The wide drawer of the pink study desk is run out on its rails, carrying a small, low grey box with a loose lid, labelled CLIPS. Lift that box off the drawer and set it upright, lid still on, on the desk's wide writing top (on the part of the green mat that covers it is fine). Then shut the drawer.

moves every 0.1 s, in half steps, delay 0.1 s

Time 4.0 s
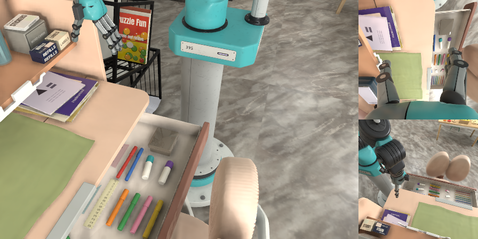C544 R447602424500600500594500467106t500436622i519562623m500562623r481562623

hold
R508506497t500503500i500496500m500496500r500496500
R520518495t500505500i500495500m500495500r500495500
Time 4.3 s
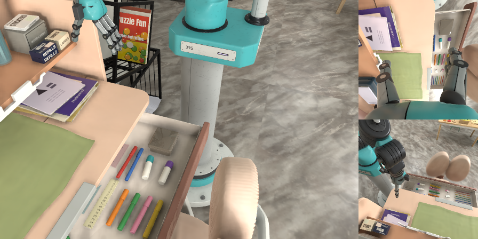C544 R448603423500600500594500467106t500437622i519562623m500562623r481562623

R535534492
R551548488t500504500i500496500m500496500r500496500
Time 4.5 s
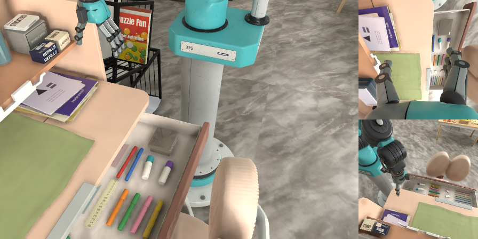C544 R451606423500600500594500467102t500440622i519558624m500558624r481558624

R562560484t500503500i500496500m500496500r500496500
R568570482t500503500
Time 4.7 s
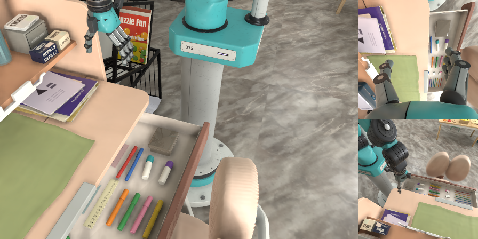C544 R456611421500600500594500467100t500442622i519556624m500556624r481556624

R570574483t500506502i500497501m500497501r500497501
R569576484t500499499i500500499m500500499r500500499
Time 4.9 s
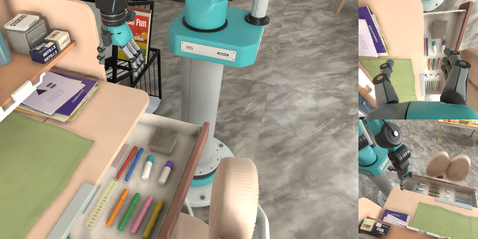C544 R463619419500600500594500467095t500444622i519554624m500554624r481554624

R567580485t500501500i500500499m500500499r500500499
R564582483t500510502i500495501m500495501r500495501
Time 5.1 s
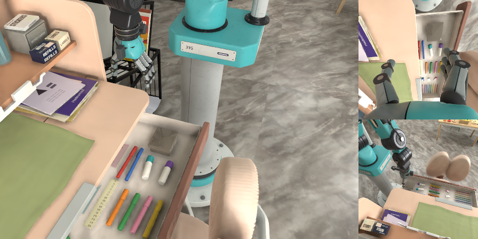C544 R473630417500600500594500467094t500444623i519553623m500553623r481553623

R559582485t500500499i500501500m500501500r500501500
R555586489t500499499i500501500m500501500r500501500
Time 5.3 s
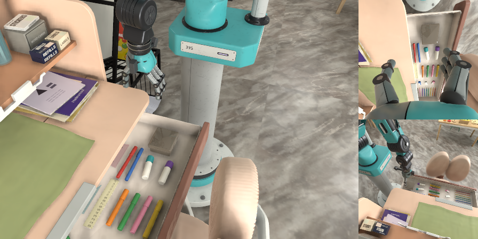C544 R479639415500600500594500467088t500449624i519551624m500551624r481551624

R551590488
R545592490
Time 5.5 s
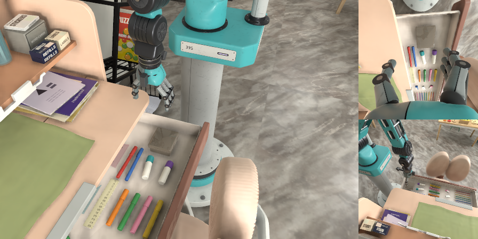C544 R484646414500600500594500467092t500446623i519553624m500553624r481553624

R536590494
R524582496
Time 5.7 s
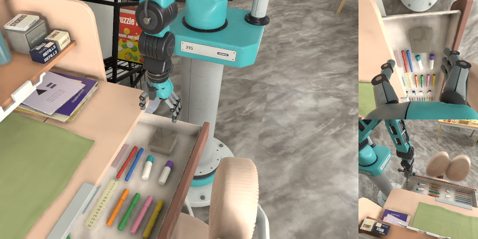C544 R489659413500600500594500467094t500445622i519553623m500553623r481553623

R514568497
R506546500
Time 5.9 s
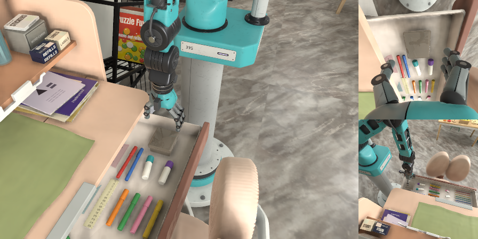C544 R491665413500600500594500467094t500445622i519553623m500553623r481553623

R503526501
R500510500
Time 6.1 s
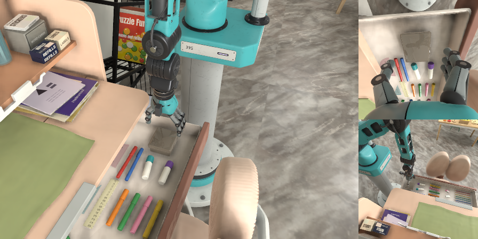C544 R491670413500600500594500467094t500445622i519553623m500553623r481553623

hold
R500500500
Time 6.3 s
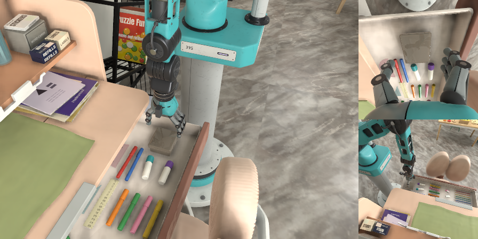C544 R491670413500600500594500467094t500445622i519553623m500553623r481553623

hold
R500500500
hold
R498510501
R498526501
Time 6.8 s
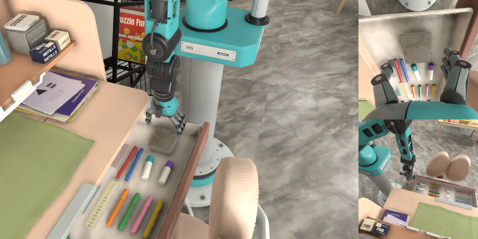C544 R491670413500600500594500467094t500445622i519553623m500553623r481553623

R496544501501500497500
R496558501
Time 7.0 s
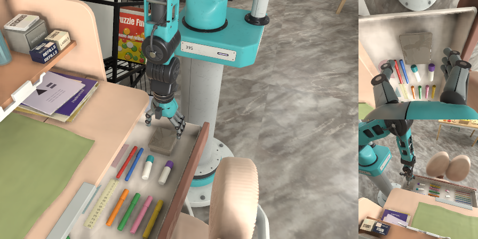C544 R491673413500600500594500467094t500445622i519553623m500553623r481553623

R498562501
R500560500
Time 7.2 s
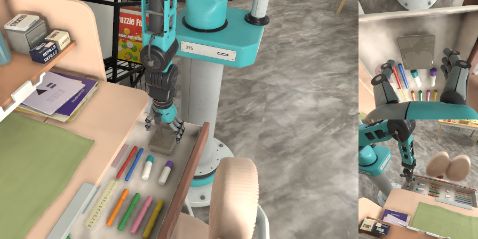C544 R490679413501600501594499467094t500445622i519553623m500553623r481553623

R500546500
R501530502
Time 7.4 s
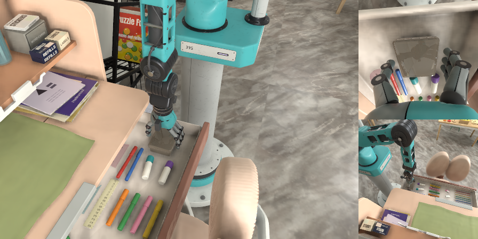C544 R490686413501600501594499467094t500445622i519553623m500553623r481553623

R500514500
hold
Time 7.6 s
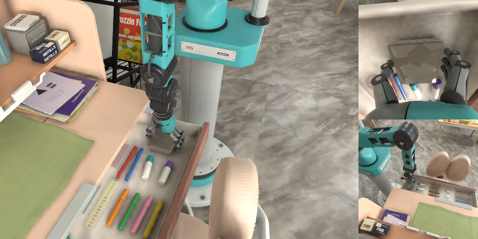C544 R490689413501600500594499467094t500445622i519553623m500553623r481553623

hold
Rt500501500
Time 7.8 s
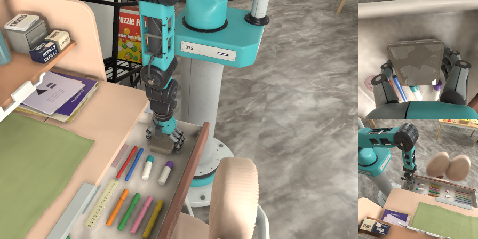C544 R490690413501600500594499467094t500445622i519553623m500553623r481553623

Rt500504500i500497500m500497500r500497500
Rt500508500i500493500m500493500r500493500
Rt500510500i500490500m500490500r500490500
Rt500510500i500489500m500489500r500489500
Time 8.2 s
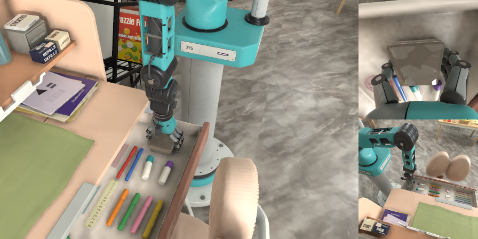C544 R490690413501600500594499467082t500451622i519548623m500548623r481548623

Ri500489500m500489500r500489500
Rt500506500i500490500m500490500r500490500
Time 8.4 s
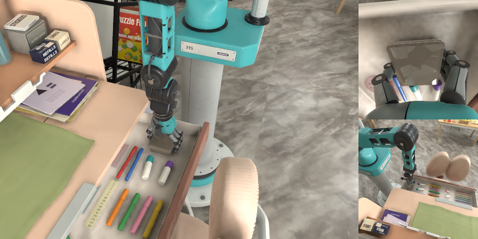C544 R490690413501600500594499467073t500455622i519543623m500543623r481543623

Rt500506500i500495500m500495500r500495500
Rt500498500i500501500m500501500r500501500
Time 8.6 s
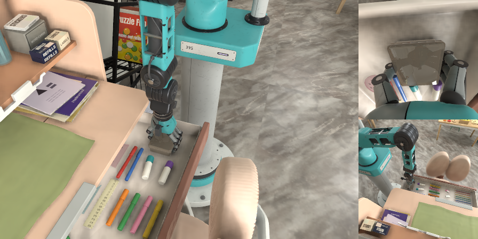C544 R490690413501600500594499467069t500455622i519539623m500539623r481539623

Rt500503501i500499500m500499500r500499500
Rt500508501i500496500m500496500r500496500
hold
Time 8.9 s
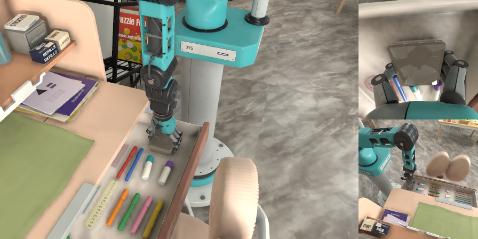C544 R490690413501600500594499467070t500455622i519540623m500540623r481540623

Rt500512500i500492500m500492500r500492500
Ri500491500m500491500r500491500
hold
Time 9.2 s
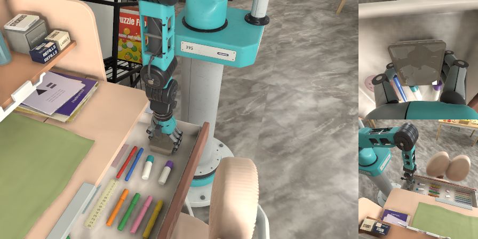C544 R490690413501600500594499467069t500456622i519540623m500540623r481540623

hold
R500492500
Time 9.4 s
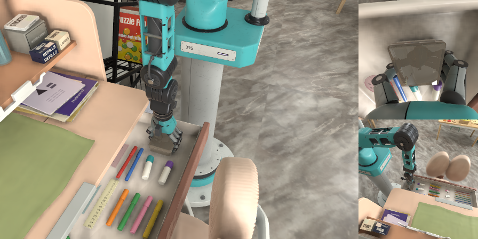C544 R490690413501600500594499467068t500456622i519539623m500539623r481539623

R500478500
R500456500
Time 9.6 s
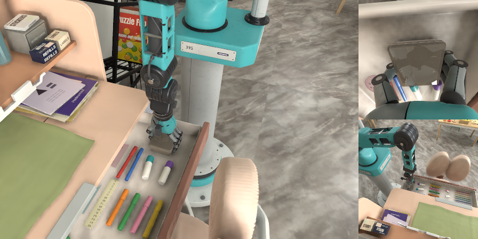C544 R490689413501600500594499467068t500456622i519539623m500539623r481539623

R500434500
R498418501
